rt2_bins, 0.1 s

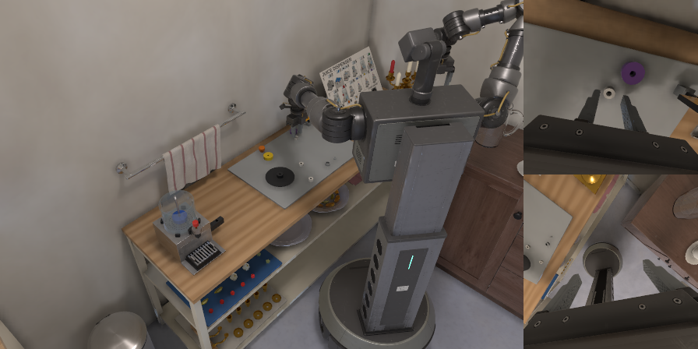R 372 -200 1176, 0 0 -100, 0 -100 0, 110. L 654 303 788, 0 0 -100, 63 -78 0, 38. Base. Camera -1111 589 2094, 75 -4 -66, -9 -100 -4

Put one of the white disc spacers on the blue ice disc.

0 128 128 128 128 128 128 0 128 129 124 128 128 128 167 128 128 128
